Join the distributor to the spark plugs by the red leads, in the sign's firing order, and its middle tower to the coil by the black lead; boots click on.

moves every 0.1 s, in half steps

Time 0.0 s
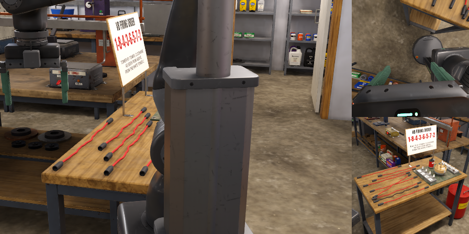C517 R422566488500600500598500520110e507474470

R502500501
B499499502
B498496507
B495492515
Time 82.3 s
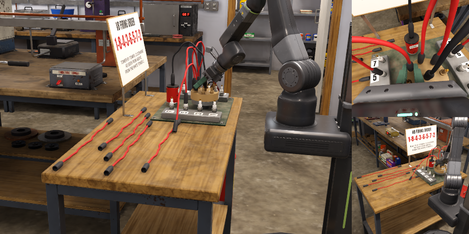C517 R523613731434570528540501592017e586484689

hold
hold
R501494498502500501512
hold
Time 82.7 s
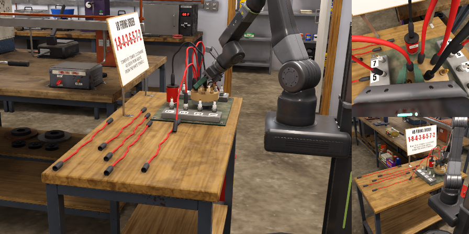C517 R523613731435570528540500592017e586484689

hold
hold
R503498497
hold
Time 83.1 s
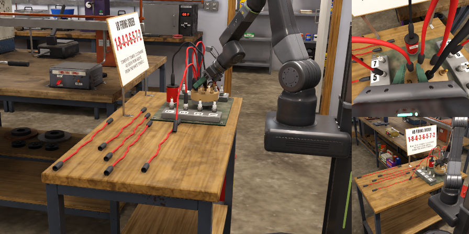C517 R523612731434570528540500592029e586484688

hold
R516480483498498499500
R529462464496494500500
R526450431494486498500
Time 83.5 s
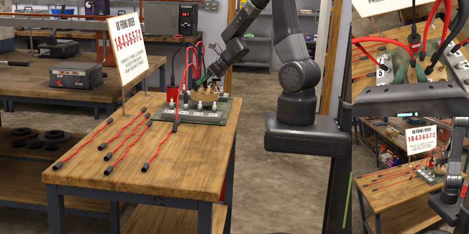C517 R527607725433571524536502593029e591481683

R518452399490478493500
R512456383486474487500
R509464384486476483500
R506470396485482480500
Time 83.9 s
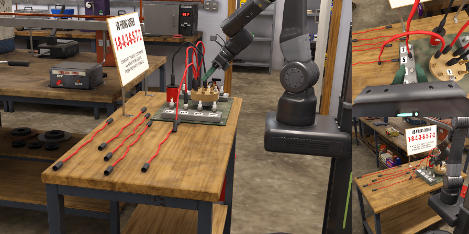C517 R529598701438578505520509598029e603475663

R503476408484492478500
R498486423481504474500
R492494433479516473500
R482506442475532472500
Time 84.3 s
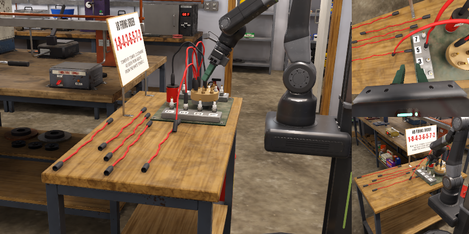C517 R528596685454589496529519594029e609474656

R476516446473544471500
R471528451474554469500
R468534453477560468500
R463538454483566469500
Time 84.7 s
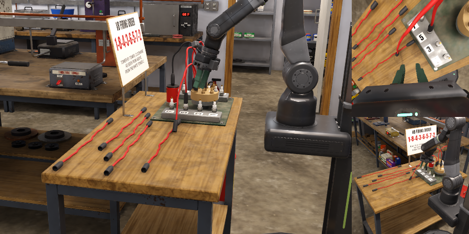C517 R521602674475597495569522569029e597476656

R461540455491568470500
R459538454498568475500
R455536454505568483500
R451536453513566490500
